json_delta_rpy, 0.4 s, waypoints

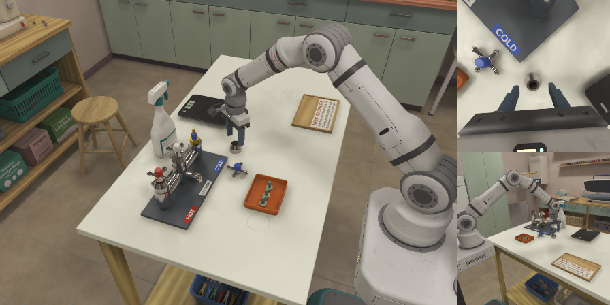R 642 -241 59, 1 -1 -100, 81 -58 1, 61. Base. Camera 279 728 900, 28 -70 -66, -93 -36 -1

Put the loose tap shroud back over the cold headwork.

{"arm": {"position": {"x": -0.5, "y": 1.5, "z": -41.2}, "rotation": {"roll": 0.0, "pitch": 0.0, "yaw": -0.5}}, "base": {"forward": 0.1, "left": 0.0, "turn_left": 0.0}}
